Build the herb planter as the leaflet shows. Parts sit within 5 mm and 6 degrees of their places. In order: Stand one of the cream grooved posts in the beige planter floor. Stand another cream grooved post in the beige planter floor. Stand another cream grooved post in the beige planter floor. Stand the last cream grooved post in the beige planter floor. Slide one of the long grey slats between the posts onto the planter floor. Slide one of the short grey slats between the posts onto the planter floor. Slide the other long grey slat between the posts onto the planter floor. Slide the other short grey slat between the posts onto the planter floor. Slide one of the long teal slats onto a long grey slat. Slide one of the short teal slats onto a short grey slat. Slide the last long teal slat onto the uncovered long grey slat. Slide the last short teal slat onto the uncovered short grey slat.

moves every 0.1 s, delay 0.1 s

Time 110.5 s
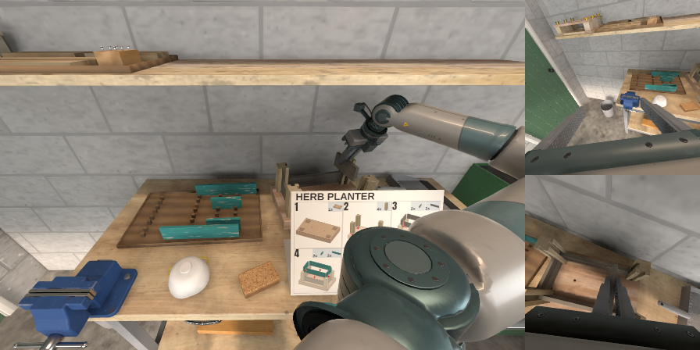C535 R584600420489588546597500524011e636547317 L393524216465555576591502540128e380544114 E451535

R544490517501506500500e501503498
R531495512e501503498
R519499508e500500500
R509501504
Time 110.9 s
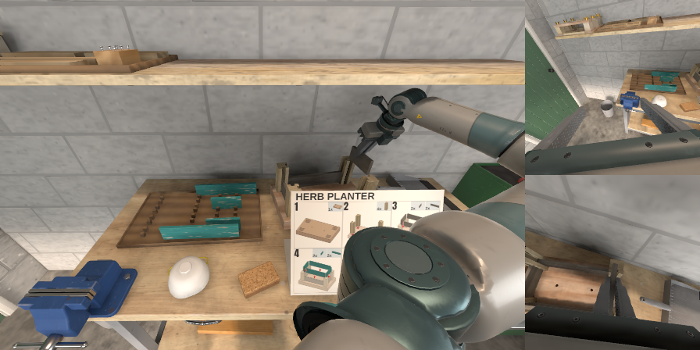C535 R597597425491588547598500519011e636548316 L393524216465555576591502540128e379544114 E451535

hold
hold
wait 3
R499499499
hold
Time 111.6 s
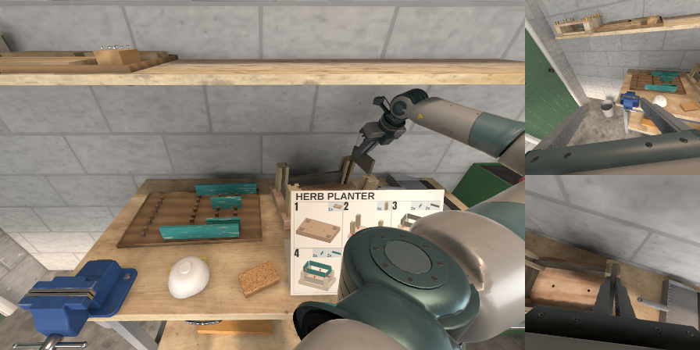C535 R598598426491587548598500518011e636547316 L393524216465555576591502540128e380544114 E451535

hold
hold
R500500500
R500502500
R500505499
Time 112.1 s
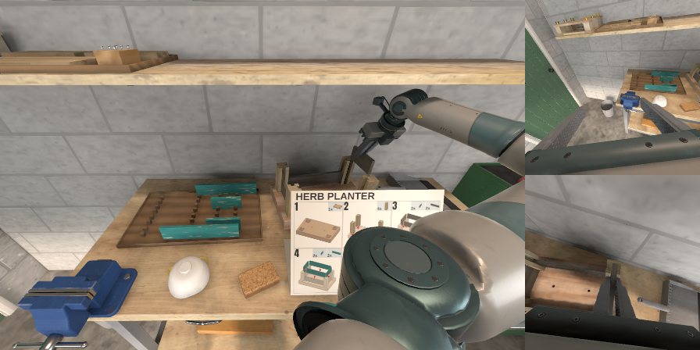C535 R597598426491587548598500519011e636547316 L393524216465555576591502540128e380544114 E451535

R500508499
R500513499
R500519499
R500526499e501508499
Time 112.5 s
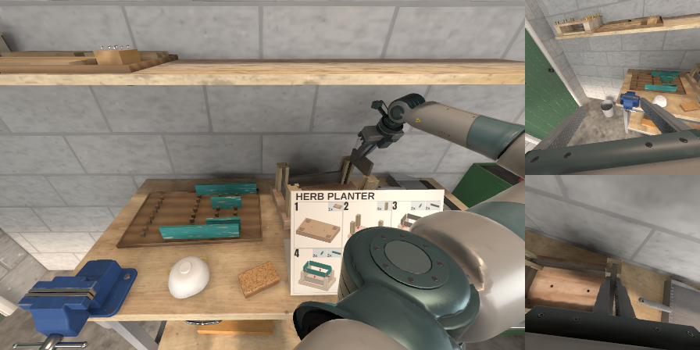C535 R597603426491587548598500518011e636548316 L393524216465555576591502540128e380544114 E451535

R500533499
R500538499
R500541499
R500540499
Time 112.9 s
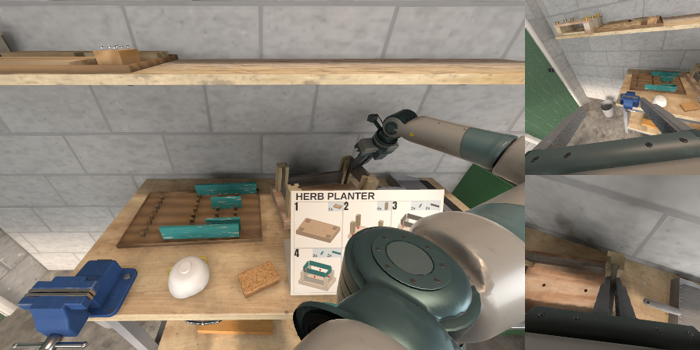C535 R597616426491587548598500519011e636550316 L393524216465555576591502540128e379544114 E451535

R500537499e499510504
R500531499
R500524499
R500517498
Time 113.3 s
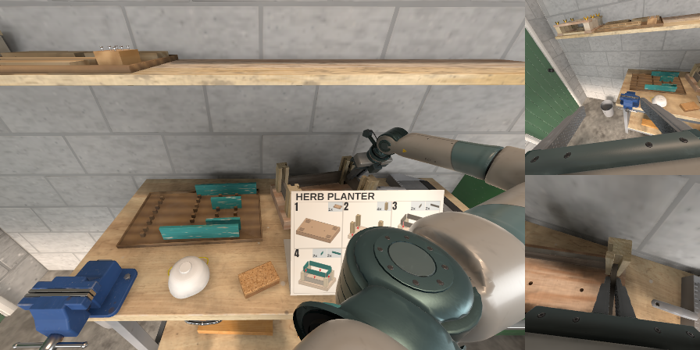C535 R597628426491587548598500519011e636554317 L393524216465555576592502540128e380544114 E451535

R500510499
R500505499
hold
R500500499500500500500
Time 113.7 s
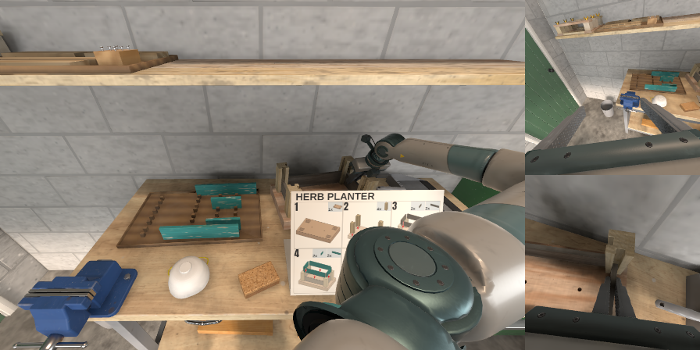C535 R597631426491588547598500518011e636554318 L393524216465555576591502540128e380544114 E451535

hold
hold
R500500499500500500523
hold
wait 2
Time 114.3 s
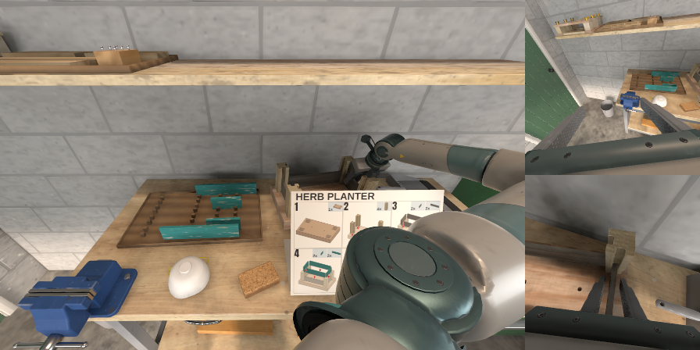C535 R597631426491588547598500518034e636554318 L393524216465555576591502540128e380544114 E451535

R500497499
R500492499
R500485499
R500476499
R499470499
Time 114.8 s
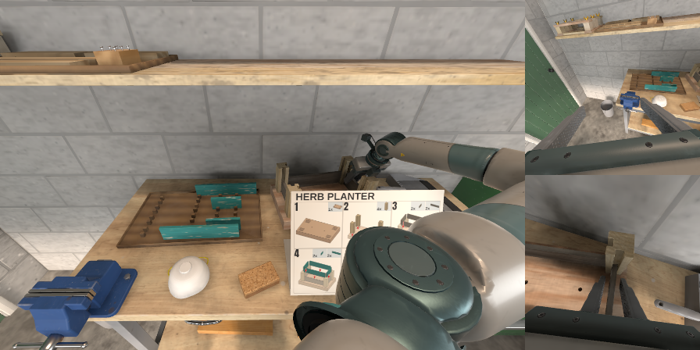C535 R597628426491588547598500519034e636553317 L393524216465555576591502540128e380544114 E451535

R490470496e501495497
R479474493500498500500e500499500
R462476489501495500500
R450476486501491500500
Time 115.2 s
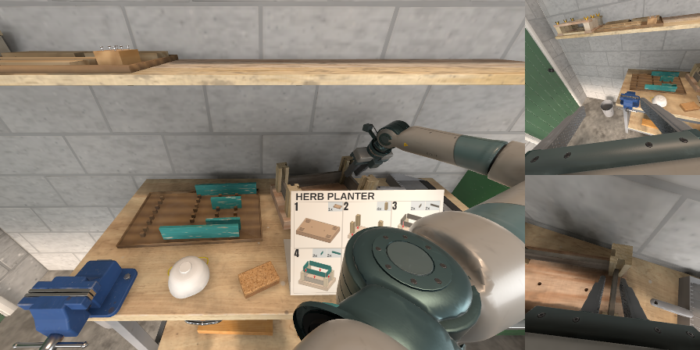C535 R593618425491588547598500520034e636551317 L393524216465555576591502540128e380544114 E451535

R441476483501487501500
R438478481501483501500e497500508
R435480481502480501500e495503512
R435482481502478501500e494503514
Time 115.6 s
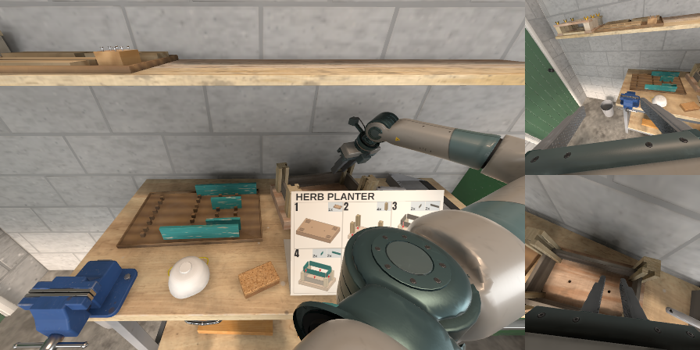C535 R572610419483587547593500536034e635551320 L393524216465555576591502540128e380544114 E451535

R434483482502478502500e492503518
R434486482502478502500e489503522
R433489483502478502500e486505527
R432493485501478502500
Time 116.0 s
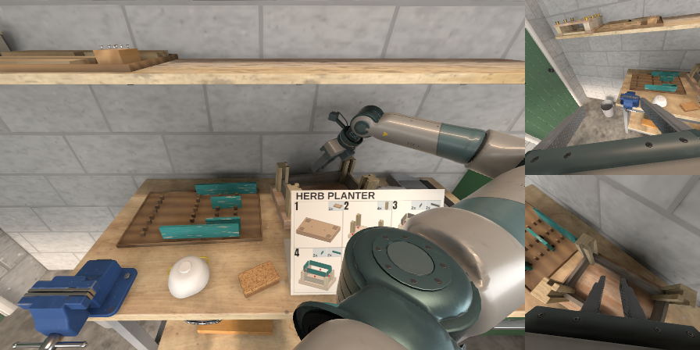C535 R549604413469585543581499559034e631551328 L393523216465555576591502540128e379543115 E451535

R431496487501479503500
R432500490501479503500
R432504493502479503500
R433508497501478502500
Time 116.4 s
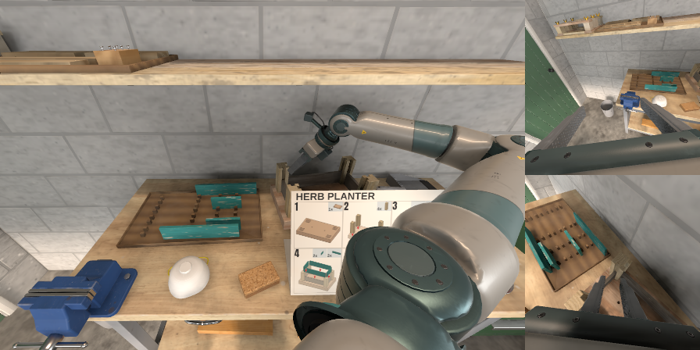C535 R524604409457584534563500578034e623553341 L393524216465555576591502540128e380544114 E451535

R433512501501478502500
R435514505501478503500
R436517509501479503500
R439519512501479503500
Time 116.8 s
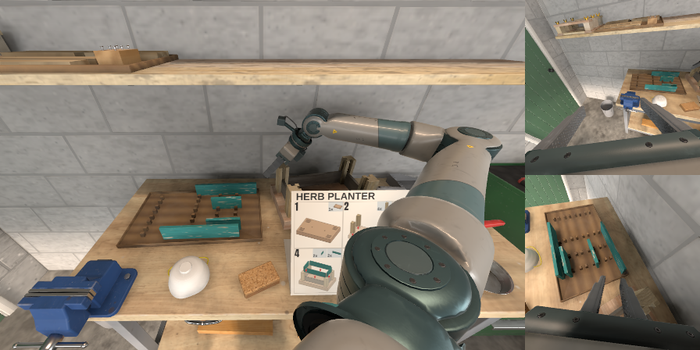C535 R500609409447582522539501592034e609555356 L393524216465555576591502540128e380544114 E451535

R440520515501479503500
R441520517501479503500
R442520519501480503500e442512536
R443520521501481503500e440511532
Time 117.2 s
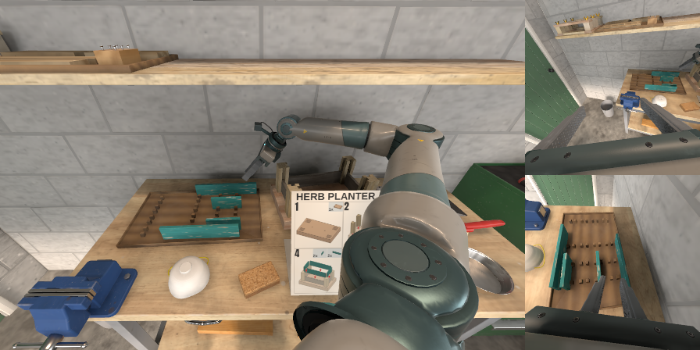C535 R479616415441580507514501599034e590559370 L393524216465555576591502540128e380544114 E451535

R445519523501485502500
R448519523501489501500
R456518519
R466516515501498501500
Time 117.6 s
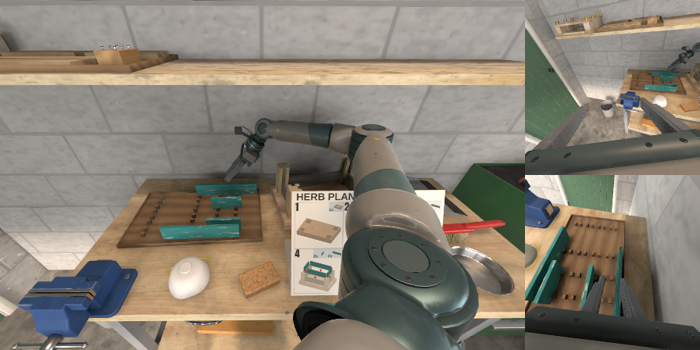C535 R459624423439579496495501600034e569563379 L393524215465555576591502540128e380544114 E451535

R480513509
R492511504
R499507501
hold
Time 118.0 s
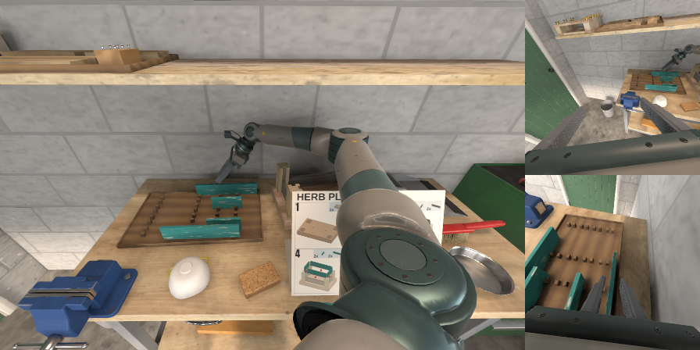C535 R452629426438579496494501600034e563566380 L394524215465555576591502540128e381544114 E451535

hold
hold
R501505499
R502513499501500499500
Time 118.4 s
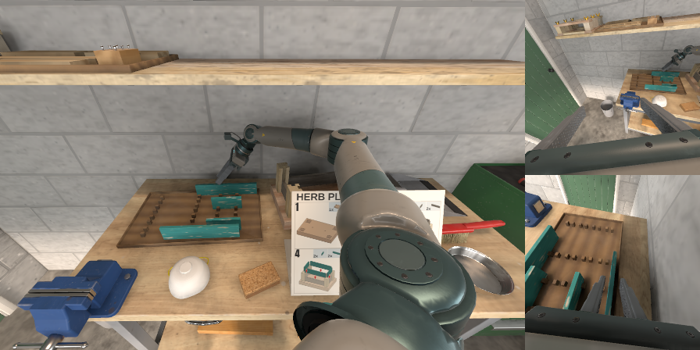C535 R452630426438579496495501600034e563566380 L393524215465555576591502540128e380544114 E451535

R502522499
R501526499
R501524499
R501517499
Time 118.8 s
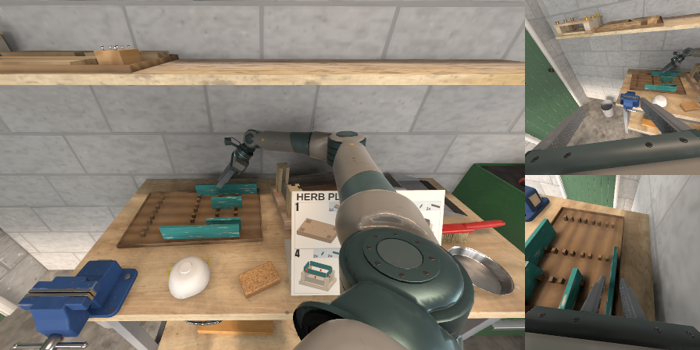C535 R452638426439579497494500600034e562570380 L393524215465555576591502540128e380544114 E451535

R501508499
hold
hold
hold
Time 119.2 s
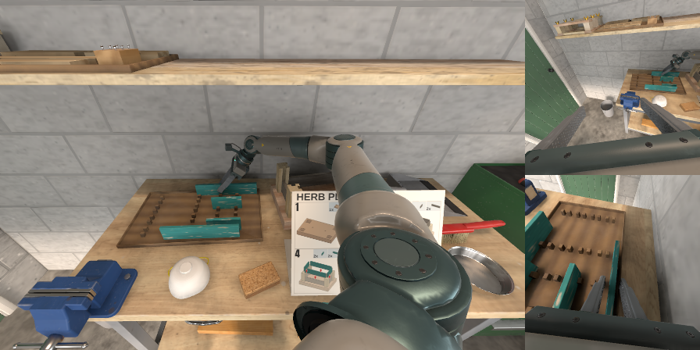C535 R452641426439579497495500600034e562570380 L393524215465555576591502540128e380544114 E451535

hold
R501499500
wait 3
R501498499500500500466
hold
hold
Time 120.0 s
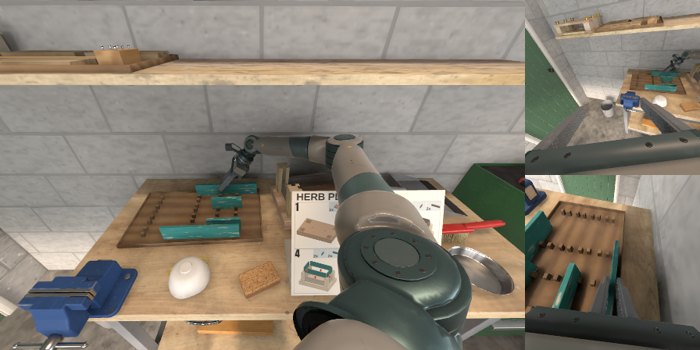C535 R453641426439579497495500600011e562570380 L393524215465555576591502540128e380544114 E451535

hold
R501495499
R501489499
R501476499
R501460499
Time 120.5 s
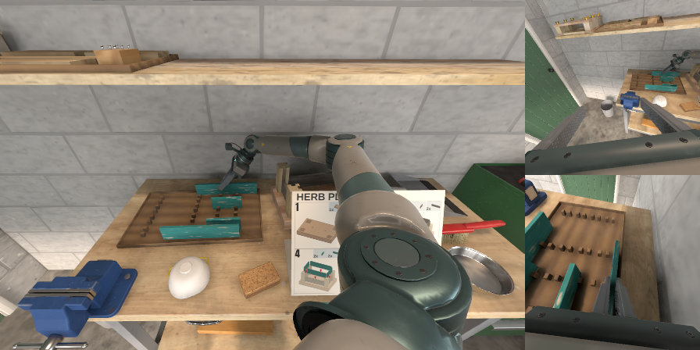C535 R453639426439579497495500600011e562569380 L394524215465555576591502540128e380544114 E451535

R502446500e504480501
R503438503e503477501
R508436506e504477500
R515438510e503479501
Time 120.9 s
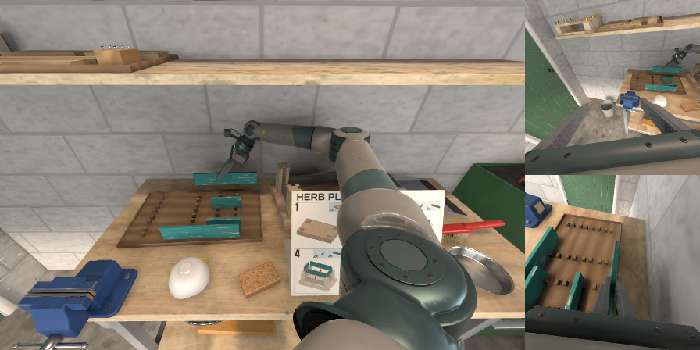C535 R453621427439579497495500600011e564562380 L394524215465555576591502540128e380544114 E451535

R526445514e509482498
R538456516500499500500
R550467516
R559478514500498500500
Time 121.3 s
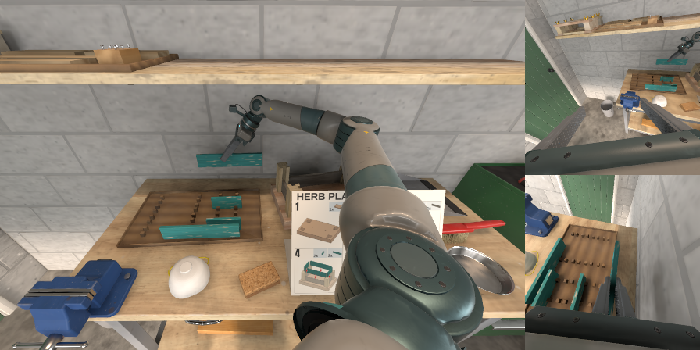C535 R463602432439579497494500600011e570556379 L394524215465555576591502540128e380544114 E451535

R563486510500497500500
R565491506500496500500
R566494503500496500500
R566495501
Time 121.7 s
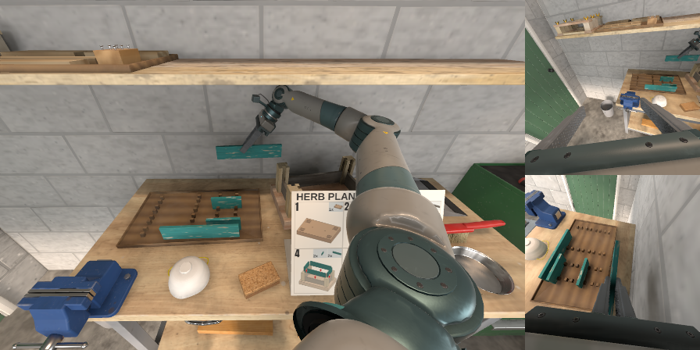C535 R485598436439579495491500600011e582556374 L393524215465555576591502540128e380544114 E451535

R566496498500497499500
R566495496500497499500
R566495494500496499500
R566495492499496500500
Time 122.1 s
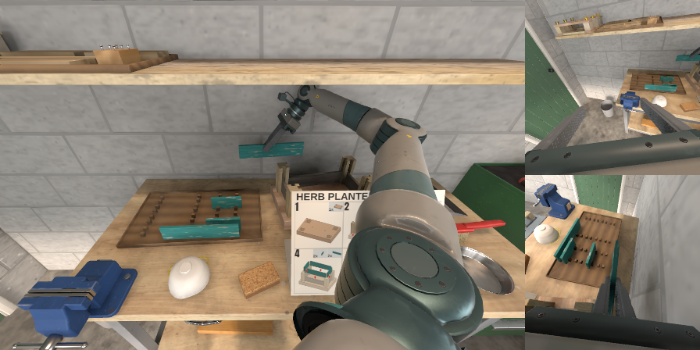C535 R509596436440579492487500599011e594555368 L393524215465555576591502540128e380544114 E451535

R566495491500496500500
R565494489500497500500
R564494488500497499500
R560494487
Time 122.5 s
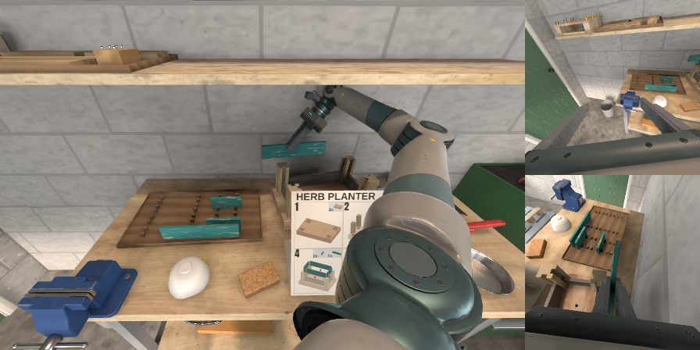C535 R532595433440579490483500599011e604554361 L393524216465555576592502540128e380544114 E451535

R551496488
R540500490
R526504493
R513509496e506503496
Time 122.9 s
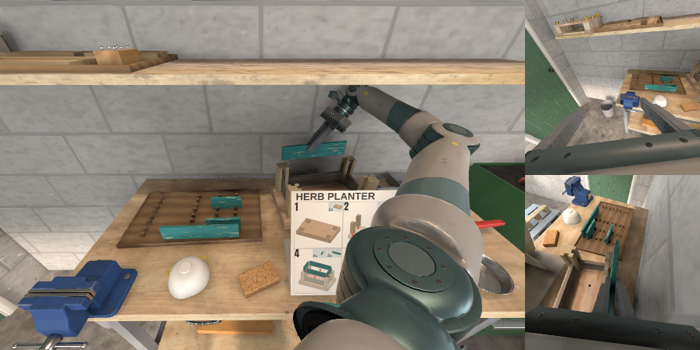C535 R549595430440579489481500598011e610554355 L393524216465555576591502540128e380544114 E451535

R504509498e502503499
Re501503500
hold
hold
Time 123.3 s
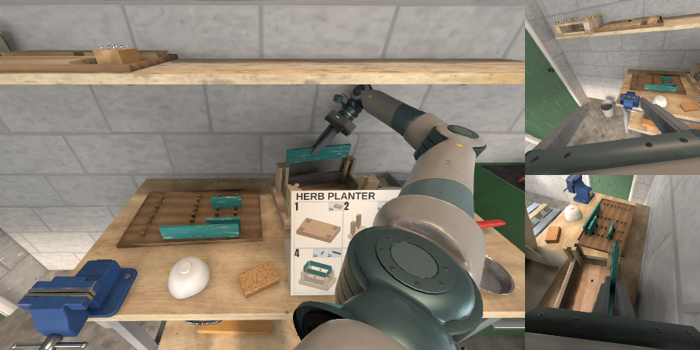C535 R551597429440579488481500598011e610555355 L393524216465555576591502540128e380544114 E451535

hold
hold
R500500498
R499501498500499500500
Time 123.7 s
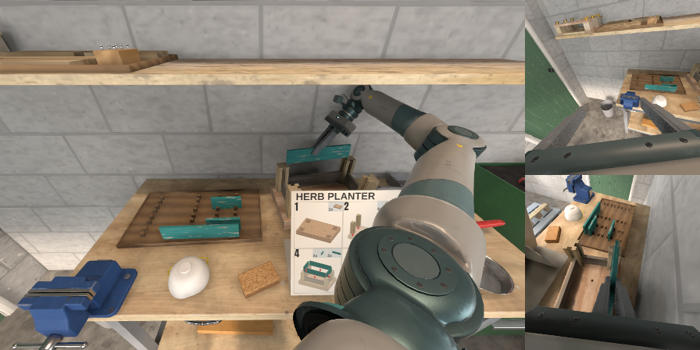C535 R551598429440579489481500598011e610555355 L393524216465555576591502540128e380544114 E451535

R500504498
R500507498
R500513499
R500517499
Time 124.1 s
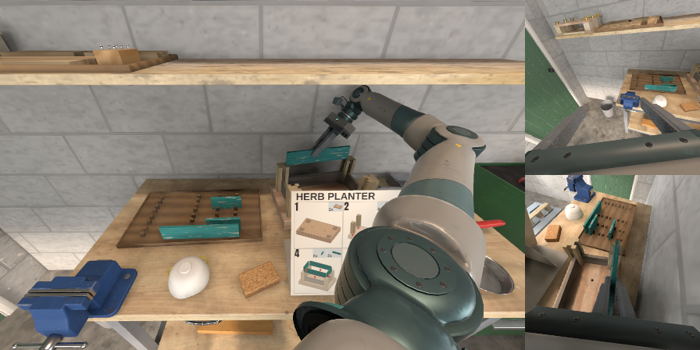C535 R551601429441579488480500598011e610555355 L393524216465555576591502540128e380544114 E451535

R500523499
R501527498
R501527498
R501524499
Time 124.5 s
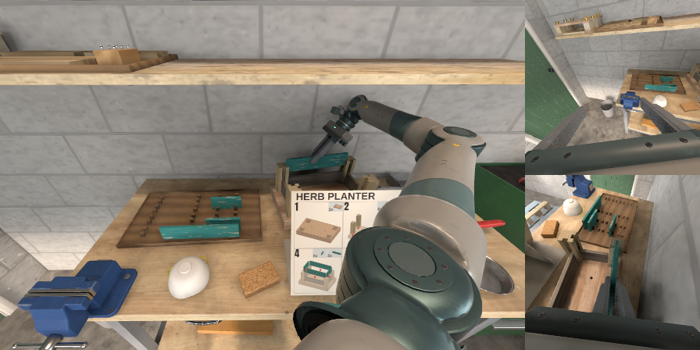C535 R551610429440579488480500598011e611555355 L393524216465555576591502540128e380544114 E451535

R500518499
R500512499
hold
R500501498
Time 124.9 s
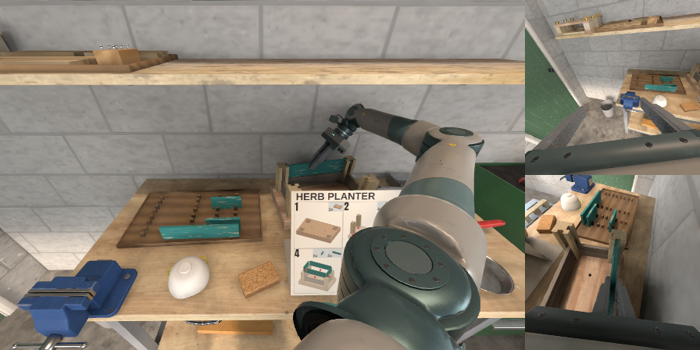C535 R551615429440579488480500598011e610555355 L393524216465555576591502540128e380544114 E451535

hold
hold
hold
R500500499500500500523
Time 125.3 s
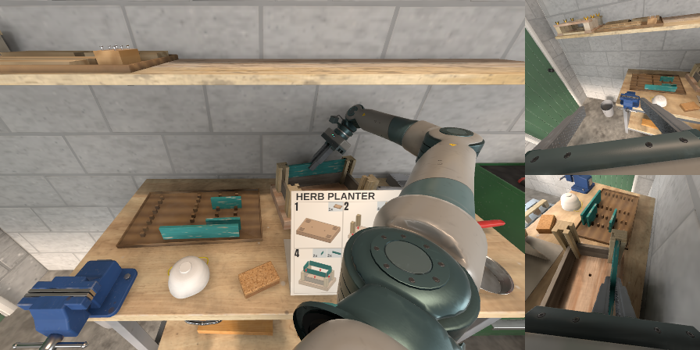C535 R551615429440579488480500598011e611555355 L393524216465555576591502540128e380544114 E451535

hold
hold
hold
R501497499
R500492499
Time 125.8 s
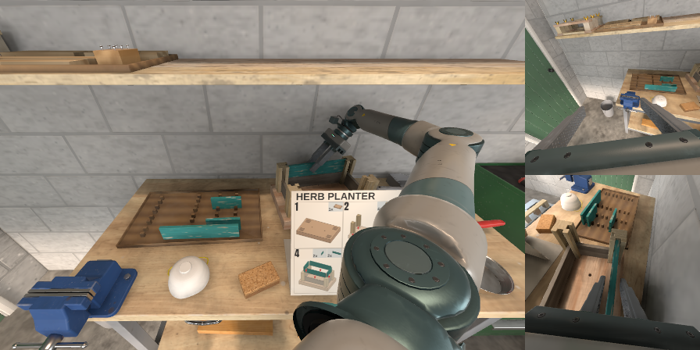C535 R551616429440579488480500598034e610555355 L393524216465555576591502540128e380544114 E451535

R500485499
R500476498
R499470497
R491472495
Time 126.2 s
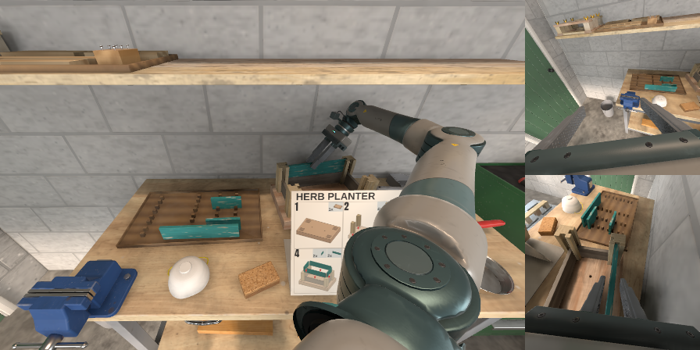C535 R551609429440579488481500598034e611555354 L393524216465555576591502540128e380544114 E451535

R480479491
R464485486500501500500
R451487482
R443489479500502501500
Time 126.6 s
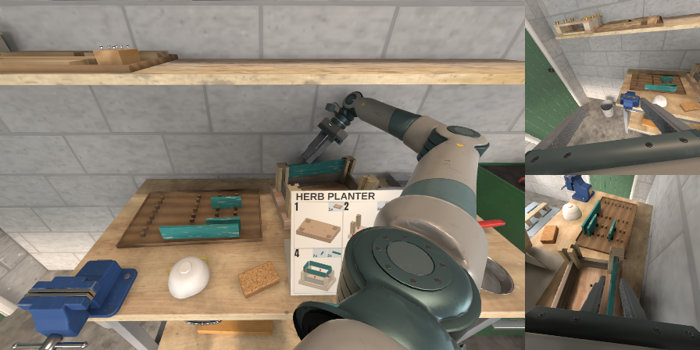C535 R540603426440580489482500598034e611554354 L393524216465555576591502540128e380544114 E451535

R439490477500502501500
R439493477500503501500
R438494477500503501500
R439496477500503501500
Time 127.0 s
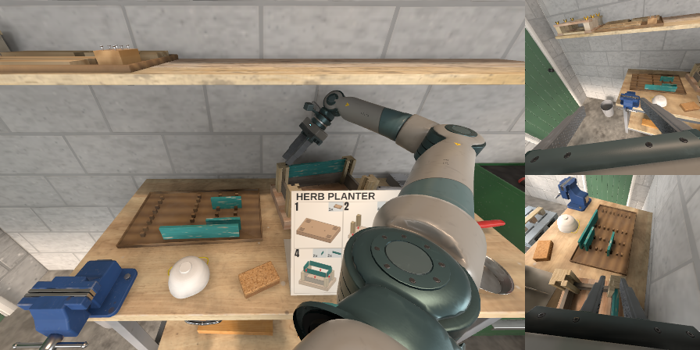C535 R519600418440579491485500599034e609554356 L393524216465555576591502540128e380544114 E451535

R438498477500502501500
R438502478500502501500
R439505479500503501500
R440511481500503501500
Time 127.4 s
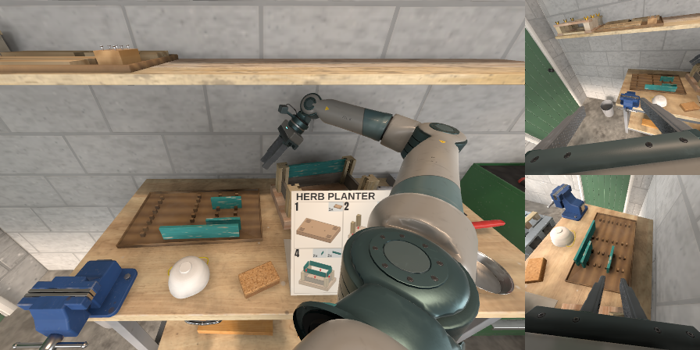C535 R496601411439579493488500599034e603555362 L393524216465555576591502540128e380544114 E451535

R441516482500503501500
R443524485500503501500e468504521 Le501500500
R446531488500503500500
R450537492
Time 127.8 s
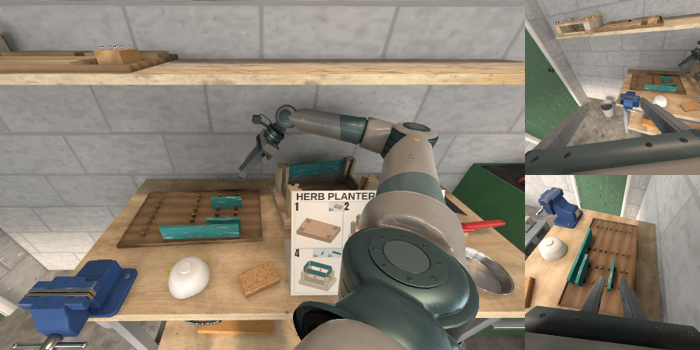C535 R476609405439579495492500600034e592557369 L393524216465555576591502540128e380544114 E451535

R455541494500502500500
R466542496
R476537497
R488528498501501501500
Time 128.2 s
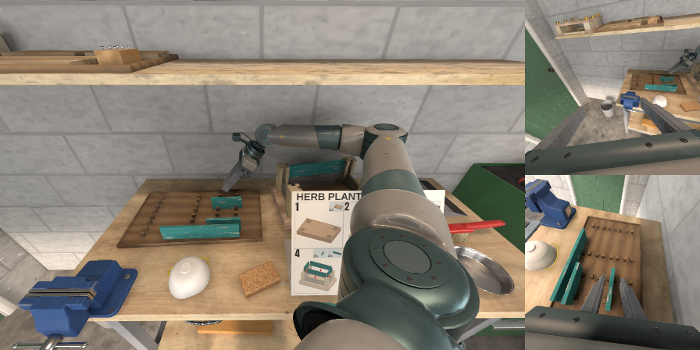C535 R462624404439579495493501600034e582561374 L393524215465555576591502540128e380544114 E451535

R496519498
R500510499
hold
hold
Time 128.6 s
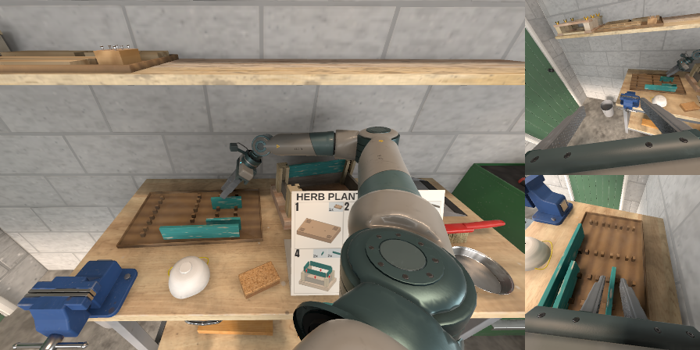C535 R461630404438579496494500600034e580563375 L393524215465555576591502540128e380544114 E451535

hold
R501505500
R502512500
R502522500
R501527500
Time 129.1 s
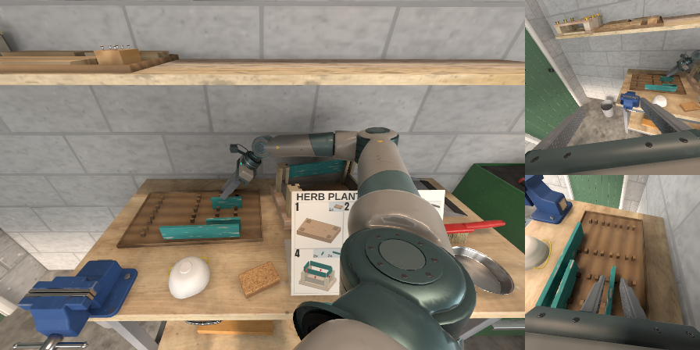C535 R461632404439579496494500600034e580564375 L393524215465555576591502540128e380544114 E451535

R500524499
R500518499
hold
R501503499
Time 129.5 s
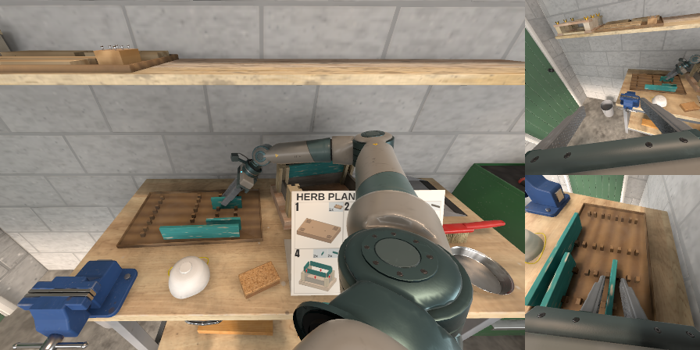C535 R461641404438579496494500600034e579566375 L393524215465555576591502540128e380544114 E451535

hold
hold
R501499499500500500466
hold
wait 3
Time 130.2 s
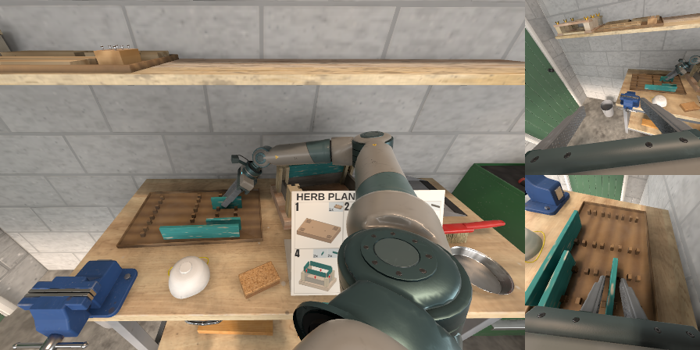C535 R461641404439579496494500600031e579566375 L393524215465555576591502540128e380544114 E451535

hold
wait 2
R500495500
R500488500
R501476499500501500500
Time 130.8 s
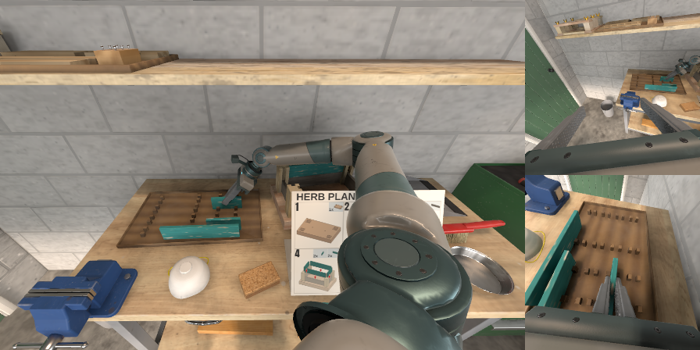C535 R461641404439579496494500600011e579566375 L393524215465555576591502540128e380544114 E451535

R503463498
R507453497500506500500
R513449494500513500500
R517453491500519500500
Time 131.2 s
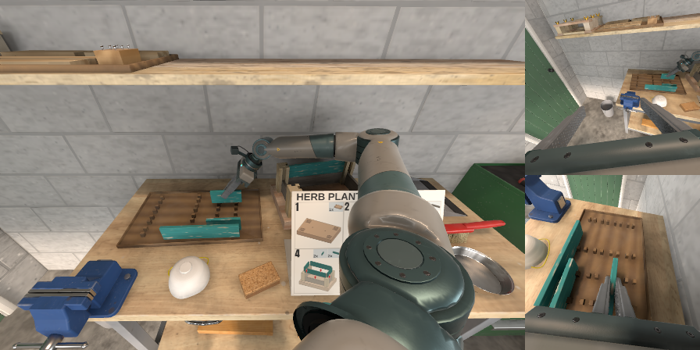C535 R462628403439579499498500600011e584562373 L393524215465555576591502540128e380544114 E451535

R519458488500522500500
R519464487500523501500
R520467486500523501500
R522470486499523501500
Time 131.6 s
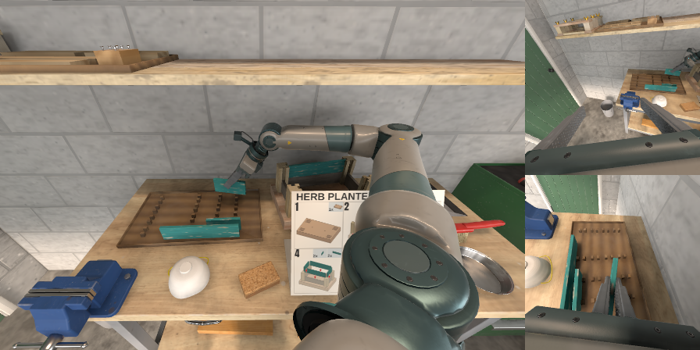C535 R469613400440579516525499597011e592558369 L393524215465555576591502540128e380544114 E451535

R525471486499523500500
R529474487499523500500
R532476489500523500500
R536478493500523500500
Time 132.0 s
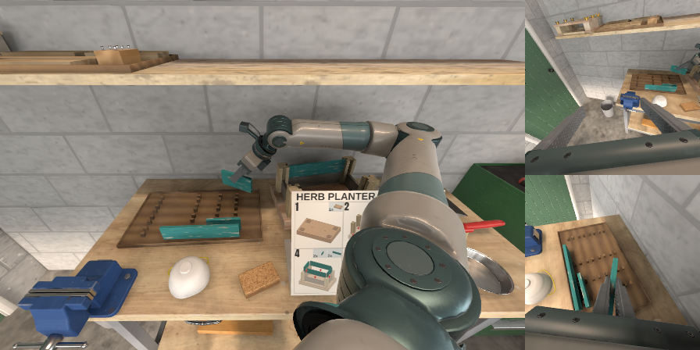C535 R478604395447579532551500586011e599556365 L393524216465555576591502540128e380544114 E451535

R538481497500524500500
R540483502500524500500
R541486505500523500500
R542488509500523499500
